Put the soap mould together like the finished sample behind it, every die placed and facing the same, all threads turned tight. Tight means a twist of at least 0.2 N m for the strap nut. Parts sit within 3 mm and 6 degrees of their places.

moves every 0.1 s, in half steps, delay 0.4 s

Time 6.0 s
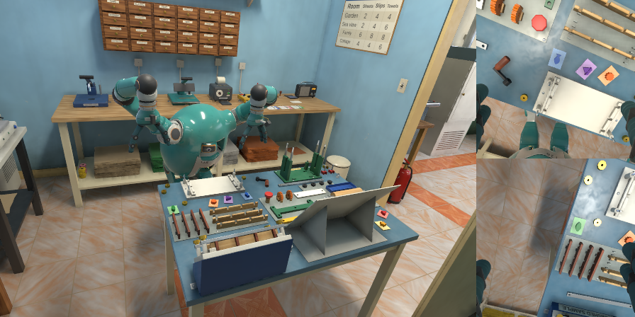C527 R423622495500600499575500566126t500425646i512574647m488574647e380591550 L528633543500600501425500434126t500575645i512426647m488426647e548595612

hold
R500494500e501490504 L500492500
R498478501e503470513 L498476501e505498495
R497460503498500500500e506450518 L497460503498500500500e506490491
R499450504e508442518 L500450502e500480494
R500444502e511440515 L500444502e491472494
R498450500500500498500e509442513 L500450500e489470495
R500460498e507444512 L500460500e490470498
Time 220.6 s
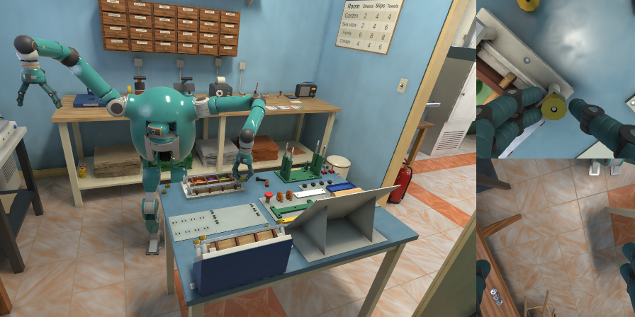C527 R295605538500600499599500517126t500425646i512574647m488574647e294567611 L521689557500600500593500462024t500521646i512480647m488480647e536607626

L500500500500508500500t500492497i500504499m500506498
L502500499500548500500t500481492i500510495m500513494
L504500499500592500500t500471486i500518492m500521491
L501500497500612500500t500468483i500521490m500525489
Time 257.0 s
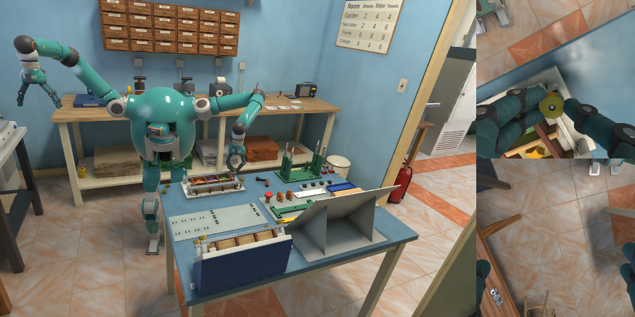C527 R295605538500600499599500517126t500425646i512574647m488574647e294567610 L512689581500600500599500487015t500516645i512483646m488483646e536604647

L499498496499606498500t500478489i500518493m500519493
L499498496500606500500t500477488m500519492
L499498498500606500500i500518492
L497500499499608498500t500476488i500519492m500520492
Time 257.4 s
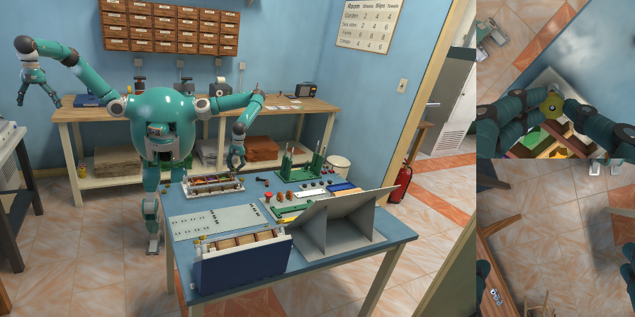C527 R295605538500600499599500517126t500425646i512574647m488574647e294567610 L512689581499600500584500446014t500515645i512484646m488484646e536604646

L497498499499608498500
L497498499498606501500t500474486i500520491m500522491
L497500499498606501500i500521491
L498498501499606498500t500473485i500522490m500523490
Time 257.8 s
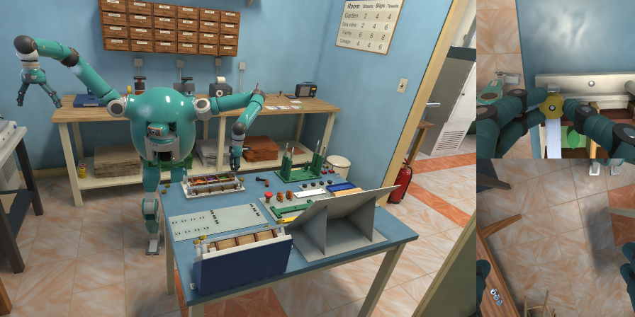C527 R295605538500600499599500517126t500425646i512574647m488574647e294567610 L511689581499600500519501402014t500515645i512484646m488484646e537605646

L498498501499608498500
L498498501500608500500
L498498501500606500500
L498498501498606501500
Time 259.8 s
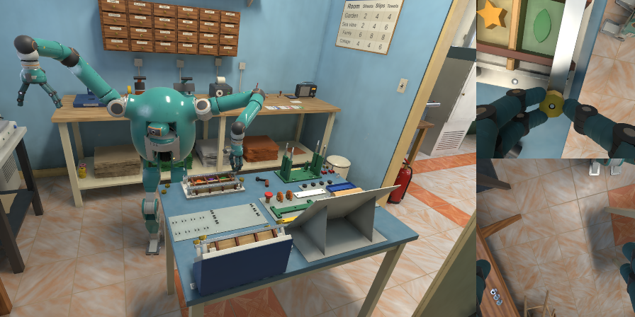C527 R295605538500600499599500517126t500425646i512574647m488574647e294567610 L511689582500600500449500586014t500515645i512483646m488485646e536604647

Lt500506500i500496500m500494500
Lm500494500
Lm500496500
Lm500499500
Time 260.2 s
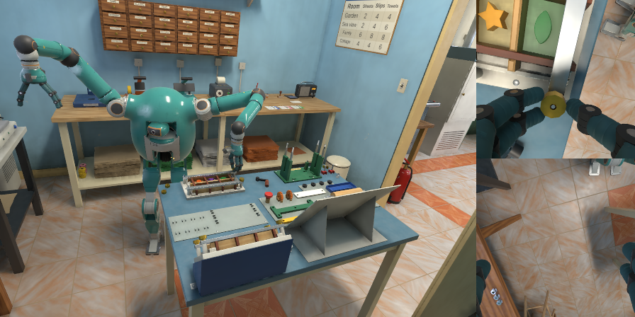C527 R295605538500600499599500517126t500425646i512574647m488574647e294567611 L511689582500600500450500586021t500519645i512480646m488481647e536604647

L500496500
L500480500
L501462497500498500500i500499500
L505454488500484500500
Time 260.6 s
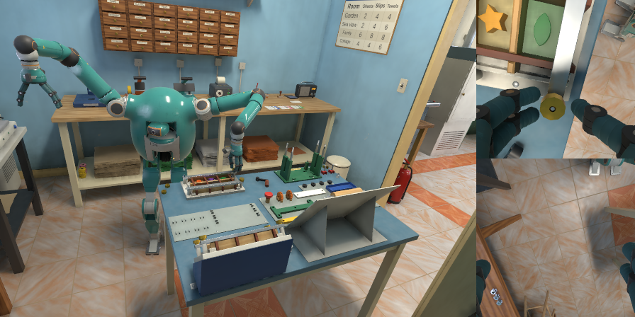C527 R295605538500600499599500517126t500425646i512574647m488574647e294567610 L510689582500600500450500586031t500524645i512477646m488476647e536604646

L511456476500466500500
L517474459500442500500
L521494445500424500500
L523504438501418502500
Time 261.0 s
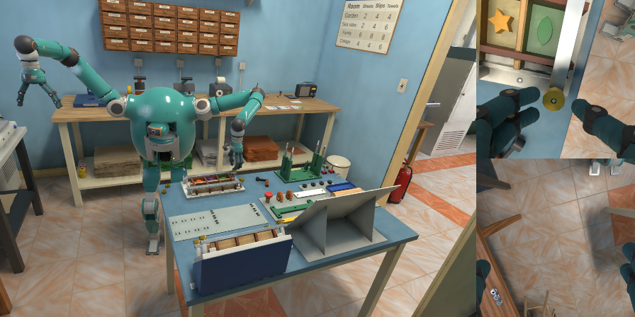C527 R295605538500600499599500517126t500425646i512574647m488574647e294567610 L510683581500600500448500585031t500525645i512476646m488476647e536602648

L523504438501416502500
L521502441500418500500
L521502445499422498500
L516502457500440500500
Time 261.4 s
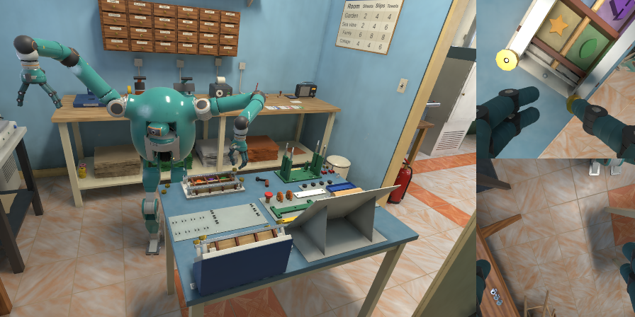C527 R295605538500600499599500517126t500425646i512574647m488574647e294567610 L514679572500600500415500552031t500525645i512476647m488476647e537606642

L512500471500460500500
L507500487499480498500
hold
L498500501
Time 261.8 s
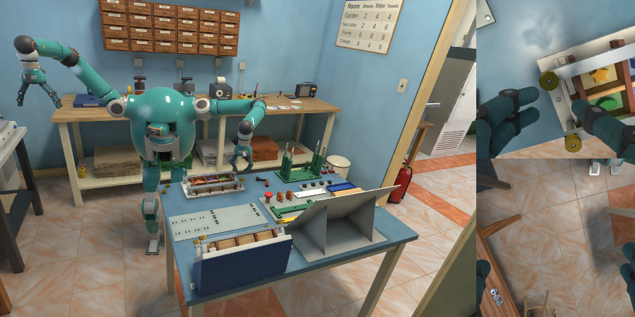C527 R295605538500600499599500517126t500425646i512574647m488574647e294567610 L519680558499600501400500491031t500525645i512476647m488476647e538615630

hold
L500502500500500500500t500501500m500499500
L500516500500494500500
L501530502500486500500
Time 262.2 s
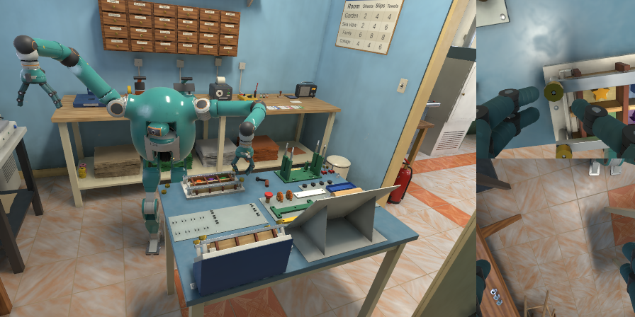C527 R295605538500600499599500517126t500425646i512574647m488574647e294567610 L520680556500600501402500482031t500525645i512476647m488476647e538616628

L499536503500488500500e499502498
L498534501498494501500t500496500i500504500m500504500
L500528500t500495500i500505500m500505500
L501522502t500495500m500505500
L500510500t500495500i500505500m500505500
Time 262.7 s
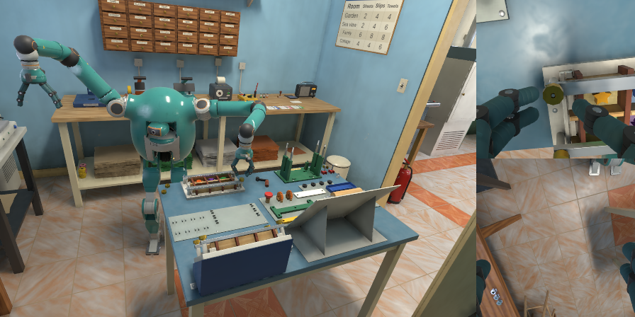C527 R295605538500600499599500517126t500425646i512574647m488574647e294567611 L520684557500600501403500476033t500525646i512476647m488476647e538617628

Lt500495500i500505500m500505500
L500500500t500495500i500501500m500505500
Lt500495500i500499500m500505500
Lt500495498i500505498m500504498
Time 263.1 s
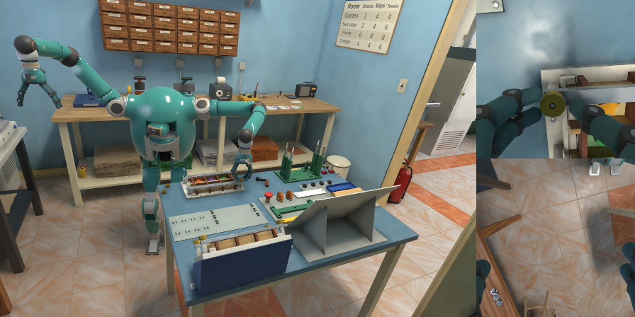C527 R295605538500600499599500517126t500425646i512574647m488574647e294567611 L520689557500600500403500474025t500521645i512480647m488480647e538618628

L500500500500502500500t500485493i500514495m500512495
L500500500500514500500t500479489i500520492m500517492
L500500500500530500500t500480490i500518493
L500498500500538500500i500517494
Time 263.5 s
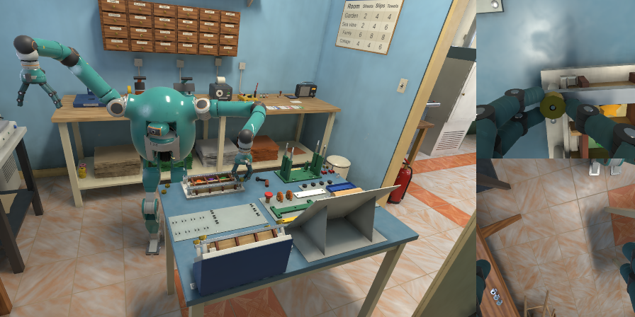C527 R295605538500600499599500517126t500425646i512574647m488574647e294567611 L520690557500600500403500474018t500517646i512480647m488483647e538618628

L500498500500536500500t500479490i500518494m500517494
L500498500500522500500t500476488i500520492m500518493
Lt500474485i500523490m500520491
L499498498500502500500t500473484i500524489m500521490
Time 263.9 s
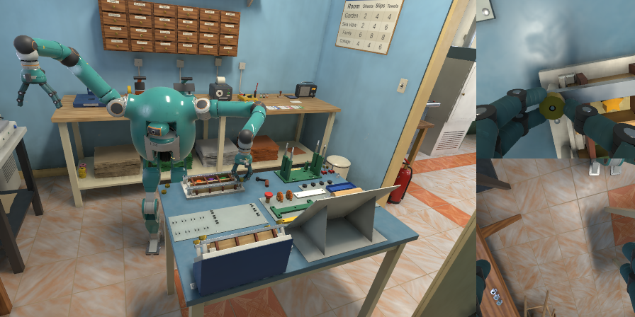C527 R295605538500600499599500517126t500425646i512574647m488574647e294567611 L520690557500600500401500489014t500515645i512483646m488485646e538618628

hold
L500498500500504500500t500473485
L500498500500514500500
L500498500500526500500
L500498500500530500500
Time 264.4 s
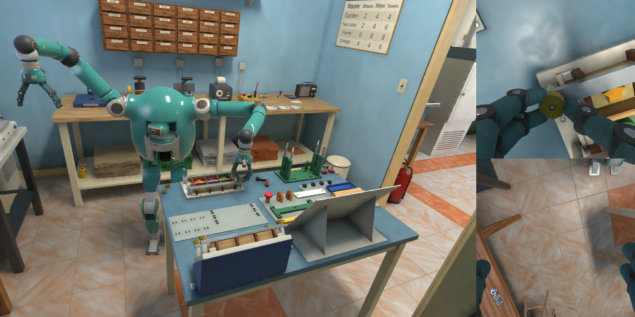C527 R295605538500600499599500517126t500425646i512574647m488574647e294567611 L520690557500600500400500502013t500515644i512483646m488486646e538618628

L500498500500528500500
L499498498500518500500
hold
hold
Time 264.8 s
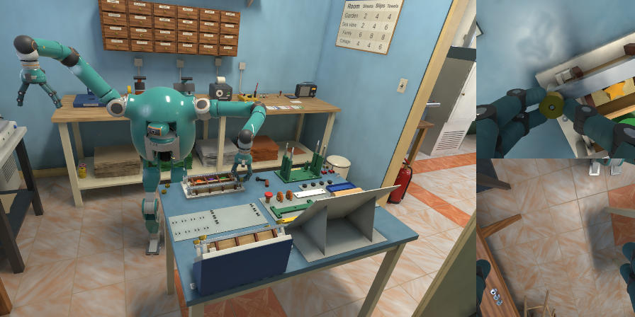C527 R295605538500600499599500517126t500425646i512574647m488574647e294567611 L520690557500600500401500515013t500515644i512483646m488486646e538618628

L500498500500518500500
L500498500500532500500
L500498500500524500500
L499498498
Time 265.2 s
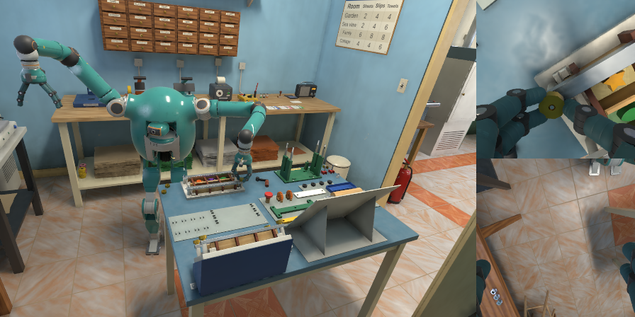C527 R295605538500600499599500517126t500425646i512574647m488574647e294567611 L520690557500600500403500524013t500515644i512483646m488486646e538618628

hold
hold
Lt500486494i500513496m500511496
Lt500499500i500501500m500501500
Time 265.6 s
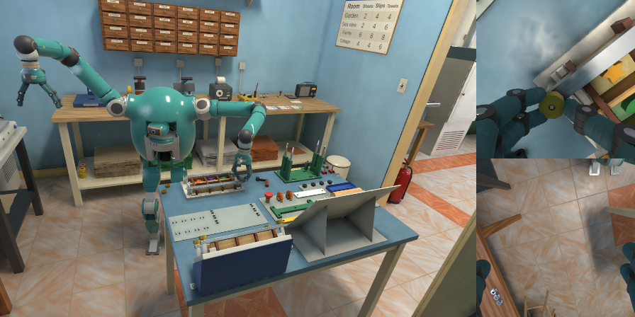C527 R295605538500600499599500517126t500425646i512574647m488574647e294567611 L520690557500600500407500537013t500515644i512483646m488486646e538618628

Lt500501500i500499500m500499500
Lt500502500i500497500m500497500
Lt500503499i500497499m500496499
Lt500505500i500496500m500495500
Lt500506500i500497500m500495500
Lt500504500i500499500m500495500
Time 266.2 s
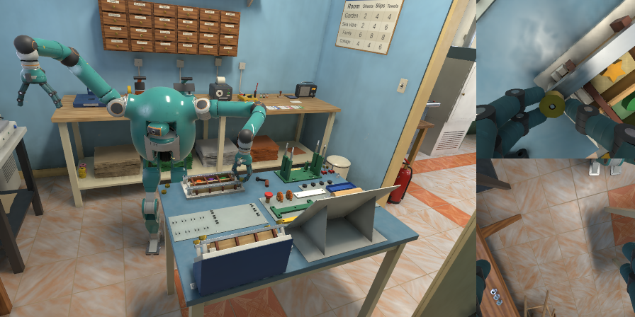C527 R295605538500600499599500517126t500425646i512574647m488574647e294567611 L520690557500600500408500538018t500517645i512481647m488484647e538618628

L501490502t500502500m500497500
L501468502m500499500
L484456497500494500500t500502500i500498500m500499500
L455460489500484500500
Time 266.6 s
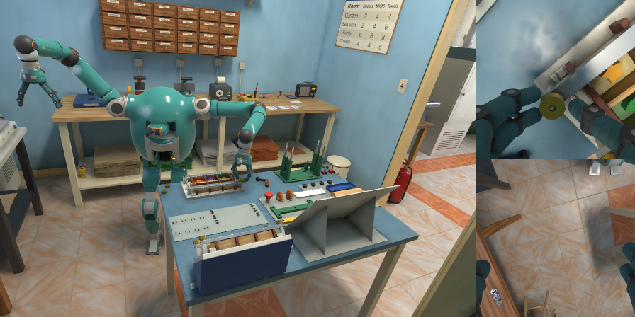C527 R295605538500600499599500517126t500425646i512574647m488574647e294567611 L520689557500600500408500539028t500523645i512477647m488478646e538618628

L423474482501472502500
L398488475501460502500e489516445
L382496472500454500500
L378500471500454500500
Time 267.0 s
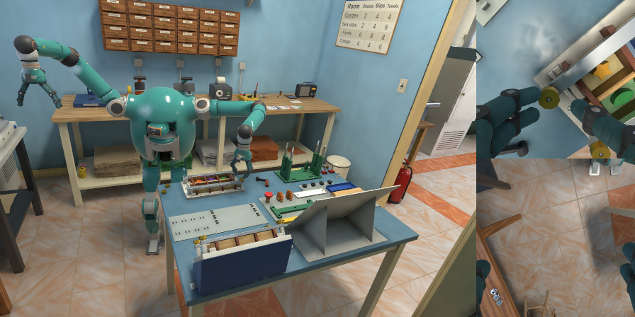C527 R295605538500600499599500517126t500425646i512574647m488574647e294567611 L517683557500600500406500535030t500524645i512477647m488476646e538617628

L378500471501454502500
L380500472501452502500
L380500472500452500500
L380500470500452500500e436516409
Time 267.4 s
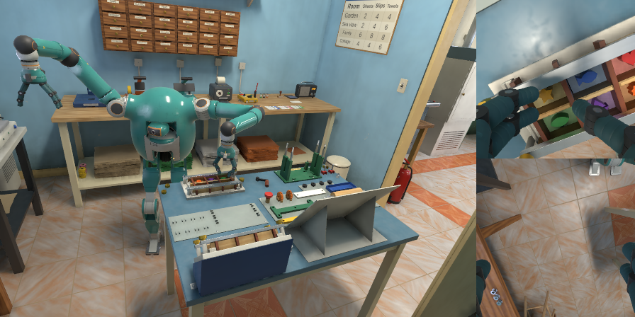C527 R295605538500600499599500517126t500425646i512574647m488574647e294567610 L494680551500600500400500506032t500525645i512476647m488476646e535620616

L378500471501452502500e426510412
L378500473501452502500
L380500472500452500500
L380500472500452500500
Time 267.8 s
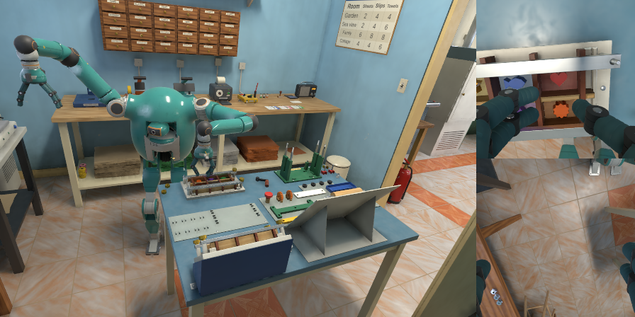C527 R295605538500600499599500517126t500425646i512574647m488574647e294567610 L465680544500600500406500467032t500525645i512476647m488476646e522628591

L392512475498458501500
L412534479498466501500
L441550487499476503500
L473554494501488502500
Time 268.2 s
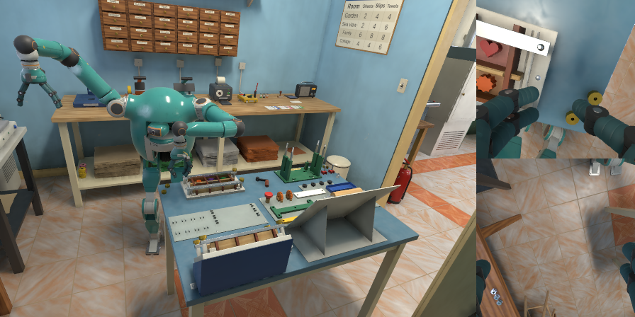C527 R295605538500600499599500517126t500425646i512574647m488574647e294567610 L441680538500600501421501439032t500525645i512476647m488476646e508629577

L495540497
L500518500
hold
hold
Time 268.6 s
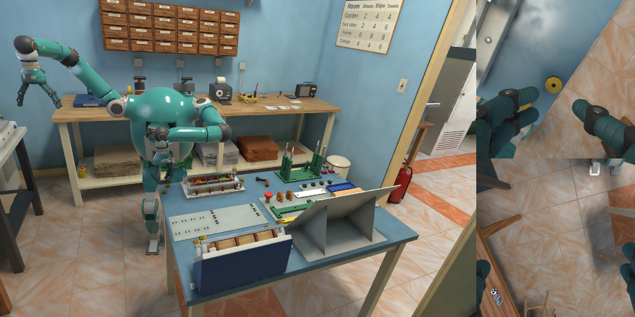C527 R295605538500600499599500517126t500425646i512574647m488574647e294567610 L424688534500600500437500423032t500525645i512476647m488476646e491634568

hold
hold
hold
L503500501
hold
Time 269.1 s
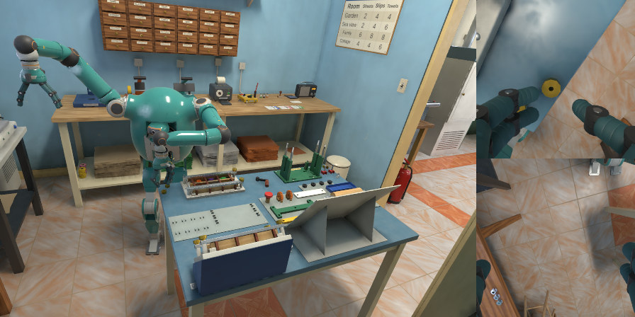C527 R295605538500600499599500517126t500425646i512574647m488574647e294567610 L424692534500600500437500422032t500525645i512476647m488476646e490637568

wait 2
L500518500500492500500
L501536502498486501500
L503544503500488500500
L503542501499492498500t500497500i500504500m500504500
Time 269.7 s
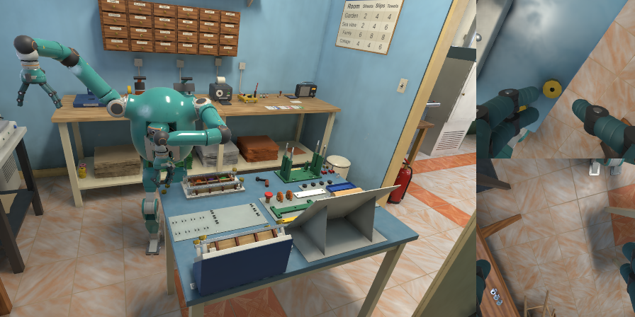C527 R295605538500600499599500517126t500425646i512574647m488574647e294567610 L424692534500600500437500422032t500525645i512476647m488476646e491637568

L500534500t500496500i500505500
L500524500500498500500m500505500
L500512500t500496500i500505500m500505500
Lt500496500i500505500m500504500
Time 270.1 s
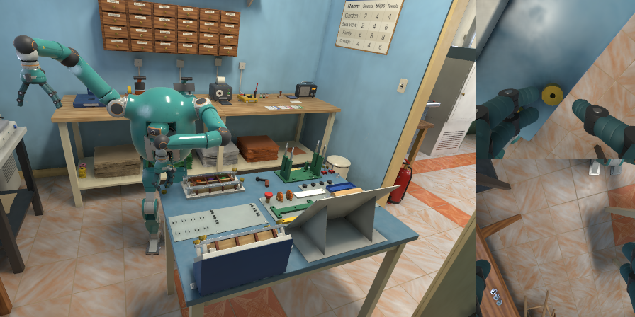C527 R295605538500600499599500517126t500425646i512574647m488574647e294567610 L425699535500600500443500418032t500525645i512476647m488476646e491641569

Li500505500m500505500
Lt500496501i500505500m500505500
Lt500501500i500501500m500505500
Lt500497499i500503499m500502499
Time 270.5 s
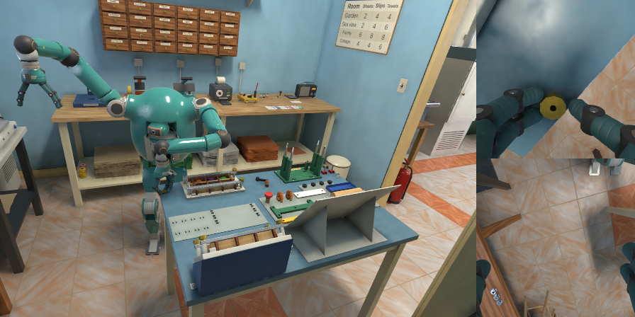C527 R295605538500600499599500517126t500425646i512574647m488574647e294567610 L425704535500600500444500417024t500521645i512480647m488480646e491643569

Lt500489495i500509496m500507497
Lt500481492i500514495m500512495
L500496500t500485494i500511496m500509496
L500480500i500512496m500510496
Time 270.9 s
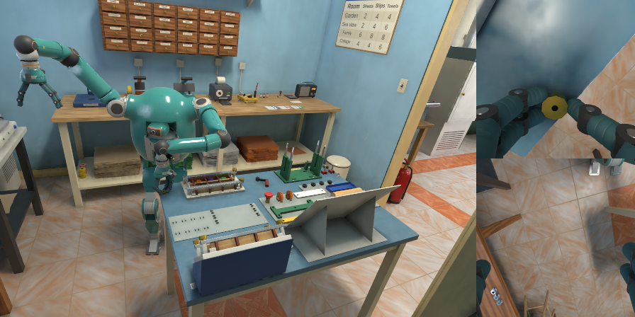C527 R295605538500600499599500517126t500425646i512574647m488574647e294567610 L425704535500600500444500417018t500519646i512484647m488484647e491643569

L500460500m500511496
L502434499500498500500t500486494
L505416496500490500500i500513495
L516428485500464500500t500485494m500512496
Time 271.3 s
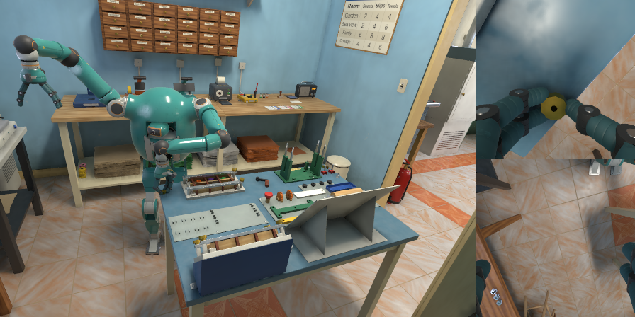C527 R295605538500600499599500517126t500425646i512574647m488574647e294567610 L425703535500600500444500417015t500517644i512485646m488485646e491642569

L527456473502436499500
L535482466502422499500t500484493m500512495
L537494465500418500500i500514494
L536500468500418500500m500513495
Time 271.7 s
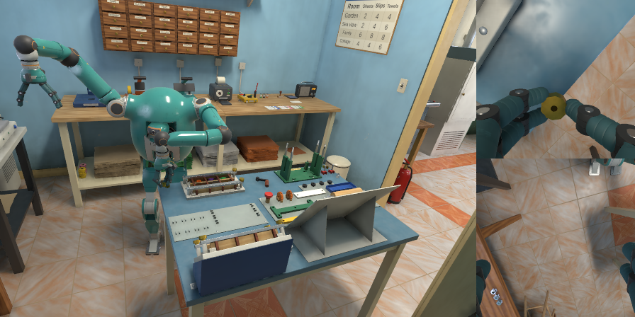C527 R295605538500600499599500517126t500425646i512574647m488574647e294567610 L426688534500600499450499413014t500517644i512485646m488485646e492634568

L537500470500418500500t500483493i500515494
L539500477500416500500
L540502488500416500500t500482492
L540502502499418498500t500481492i500516494m500514494
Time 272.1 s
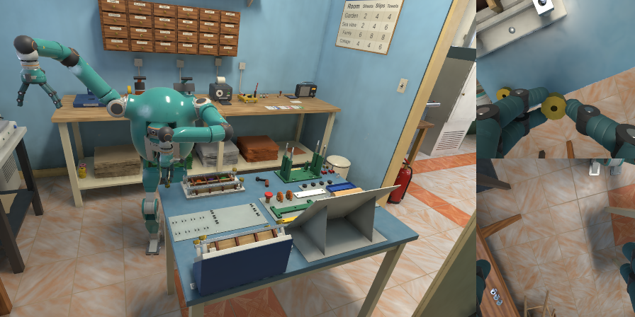C527 R295605538500600499599500517126t500425646i512574647m488574647e294567610 L432684528500600500499500400014t500517644i512485646m488486646e493633569

L540502513499418498500
L540500521500418500500
L544502526502416499500e539496525
L542502527502418499500
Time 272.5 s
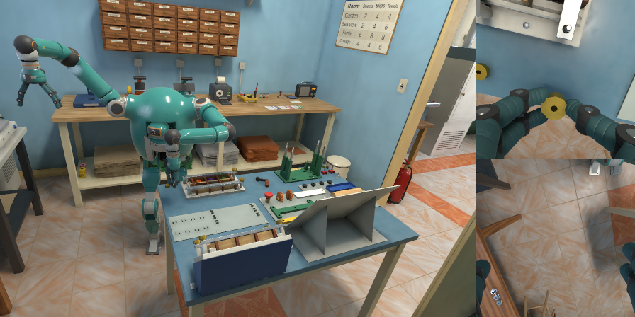C527 R295605538500600499599500517126t500425646i512574647m488574647e294567610 L441684523500600500559500419014t500517644i512485646m488486646e497633571

L539502524500424500500
L531502518500440500500
L521500512502460499500
L508500506502480499500
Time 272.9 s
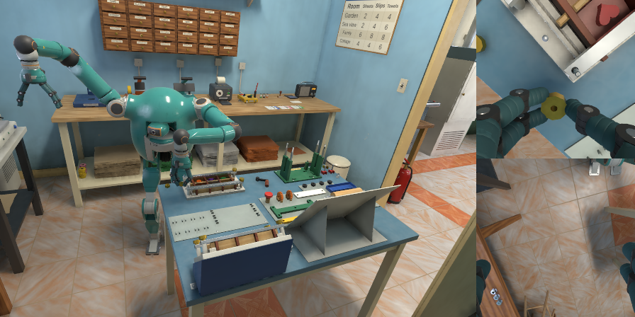C527 R295605538500600499599500517126t500425646i512574647m488574647e294567610 L450684527501600501595499470014t500517645i512485646m488486646e505633576

L503500501500494500500
hold
hold
L499502498500482500500
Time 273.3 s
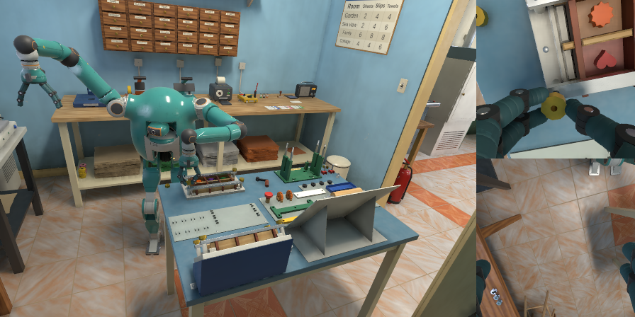C527 R295605538500600499599500517126t500425646i512574647m488574647e294567610 L457685531501600502599499516014t500517645i512485646m488486646e511633580

L499504496500466500500
L499506498500476500500
L500506500
L500508500
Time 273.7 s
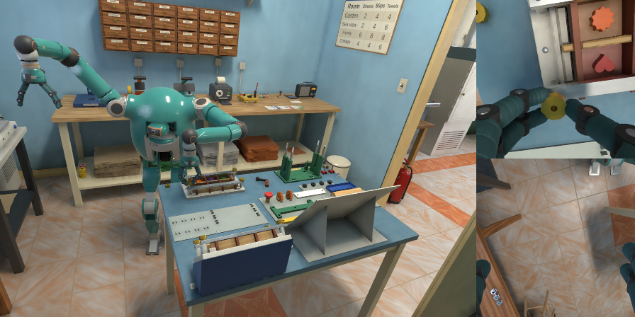C527 R295605538500600499599500517126t500425646i512574647m488574647e294567610 L457685531501600501598499519014t500517645i512485646m488486646e511634581

L500508500
hold
hold
hold
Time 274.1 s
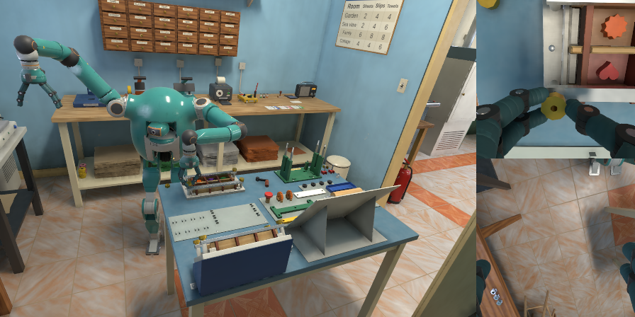C527 R295605538500600499599500517126t500425646i512574647m488574647e294567610 L457686531501600502594499533014t500517645i512485646m488486646e511634580

L500506500
L500510500t500483493i500515494m500513495
L501510502
L501508502500506500500t500484493i500514494m500512495
L502504499500548500500
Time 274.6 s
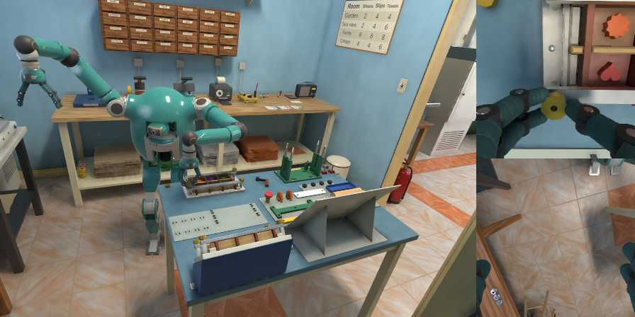C527 R295605538500600499599500517126t500425646i512574647m488574647e294567611 L457687531501600501594499533014t500517645i512485646m488486646e511635581

L502502499500592500500i500513495
L502502499500610500500t500485494m500511496
L502502499500614500500
L500502500499616498500
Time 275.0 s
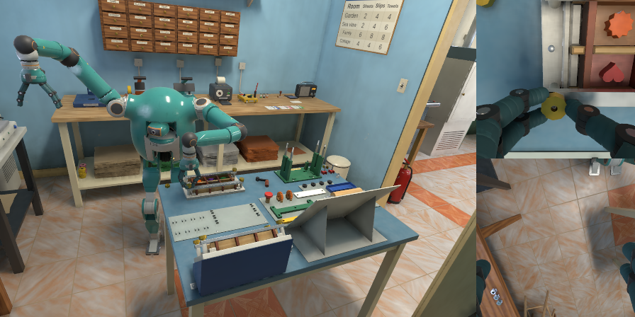C527 R295605538500600499599500517126t500425646i512574647m488574647e294567611 L457689531501600501595499531014t500517645i512486646m488486646e511636581

L500502500499616498500
L499502498500616500500
L499502498500614500500
L499502498497614499500
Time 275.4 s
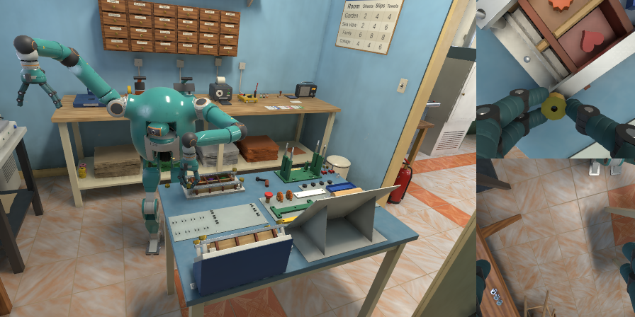C527 R295605538500600499599500517126t500425646i512574647m488574647e294567610 L457689531501600501585500447014t500517645i512486646m488486646e511635581

L499502498497616499500
L500502500500616500500
L499502498500616500500e503490501
L499502498498616501500
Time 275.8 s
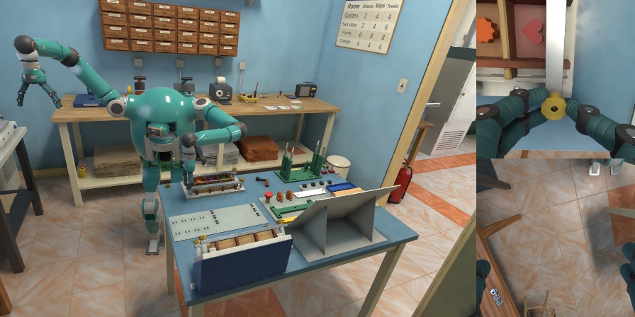C527 R295605538500600499599500517126t500425646i512574647m488574647e294567610 L457689531501600500524500403014t500517645i512486646m488486646e511634581

L500502500497614499500
L500502500497614499500
L500502500500616500500
L500502500500616500500
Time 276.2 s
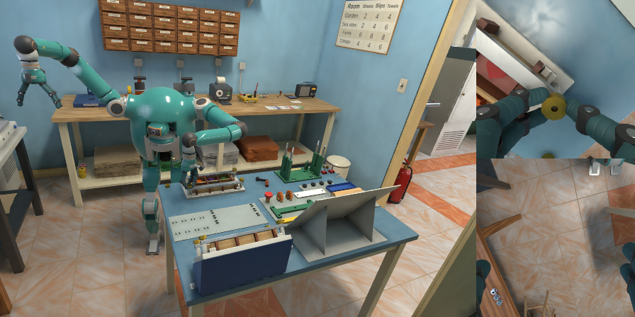C527 R295605538500600499599500517126t500425646i512574647m488574647e294567610 L456689531500600500441500419014t500517645i512486646m488486646e512633581

L500502500500616500500
L500502500500616500500
L500502500498614501500
L500502500498614501500
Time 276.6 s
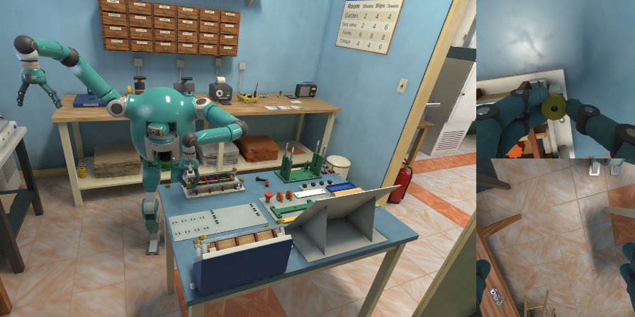C527 R295605538500600499599500517126t500425646i512574647m488574647e294567610 L456689531500600499400500493014t500517645i512486646m488486646e512632581

L500502500500616500500
L500502500500616500500
L500502500500616500500t500488495i500509496m500508497
L500502500499616498500t500496499i500503499m500503499
